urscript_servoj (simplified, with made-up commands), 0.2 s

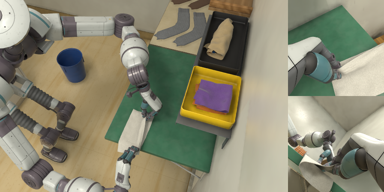R joints 62 20 -4 77 132 -83 -88, 766 -151 829, 15 96 -24, -11 26 96, 0, tips 20 52 153, 32 64 155, 6 65 154. L joints 109 39 -72 106 63 -82 67, 764 47 836, -23 -18 -96, -97 2 23, 0, tips 23 -49 154, 34 -64 155, 7 -58 154. Torso joints 289. Base. Camera 962 -535 1918, -19 53 -83, 95 32 -1
right: servoj([1.0828, 0.3514, -0.0618, 1.3470, 2.3029, -1.4503, -1.5348])
right: rq_move(255)
right: set_thumb([0.020, 0.052, 0.153])
right: set_index([0.032, 0.064, 0.155])
right: set_middle([0.006, 0.065, 0.154])
left: servoj([1.9091, 0.6746, -1.2521, 1.8421, 1.0918, -1.4337, 1.1680])
left: rq_move(255)
left: set_thumb([0.023, -0.049, 0.154])
left: set_index([0.034, -0.064, 0.155])
left: set_middle([0.007, -0.058, 0.154])
set_torso([0.289])
set_base([0.000, 0.000, 0.0000])

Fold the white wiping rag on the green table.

right: servoj([1.0826, 0.3536, -0.0629, 1.3459, 2.3014, -1.4484, -1.5283])
right: set_thumb([0.024, 0.079, 0.142])
right: set_index([0.029, 0.046, 0.147])
right: set_middle([0.007, 0.057, 0.150])
left: servoj([1.9083, 0.6738, -1.2531, 1.8397, 1.0910, -1.4348, 1.1663])
left: set_thumb([0.024, -0.078, 0.142])
left: set_index([0.028, -0.043, 0.147])
left: set_middle([0.007, -0.052, 0.150])
set_base([0.000, 0.000, -0.0003])
